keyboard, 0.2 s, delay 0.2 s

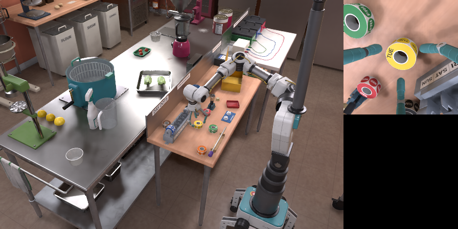R 190 1269 1507, 22 96 19, -93 15 33, 72, tips 0 -42 199, 37 21 200, -37 21 200. Base. Camera 1318, 1 63 78, 100 -1 0

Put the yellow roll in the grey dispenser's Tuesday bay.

> f5
